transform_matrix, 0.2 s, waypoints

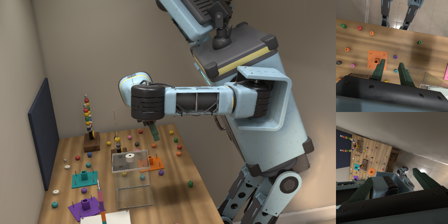R 31 -380 483, 35 0 -94, -77 -57 -28, 110. L 351 10 164, -25 -1 -97, 0 100 0, 37. Base. Camera 388 1282 765, -7 -93 -37, -99 10 -6
right matrix: 0.533 -0.771 0.349 0.031 -0.822 -0.570 -0.004 -0.380 0.202 -0.284 -0.937 0.483; gripper: 0.110
left matrix: -0.968 -0.005 -0.250 0.351 -0.004 1.000 -0.005 0.010 0.250 -0.004 -0.968 0.164; gripper: 0.037
base: 0.000 0.000 0.000

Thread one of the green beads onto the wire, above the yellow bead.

right matrix: 0.533 -0.771 0.349 0.031 -0.822 -0.570 -0.005 -0.380 0.203 -0.284 -0.937 0.483
left matrix: -0.955 0.160 -0.248 0.320 0.155 0.987 0.042 0.035 0.252 0.002 -0.968 0.132
